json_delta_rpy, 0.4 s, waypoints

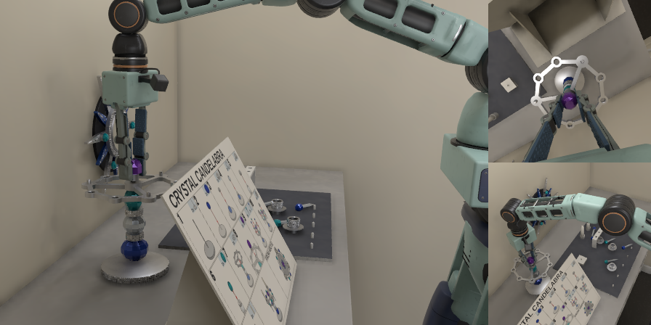R 704 113 1014, 0 0 -100, 28 96 0, 29. Base. Camera 337 1082 1268, 15 -96 -23, -99 -16 2

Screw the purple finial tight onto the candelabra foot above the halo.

{"arm": {"position": {"x": -0.7, "y": 0.6, "z": -0.7}, "rotation": {"roll": 0.0, "pitch": 0.0, "yaw": -38.5}, "grip": 0.14}, "base": {"forward": -0.2, "left": 0.1, "turn_left": 0.0}}
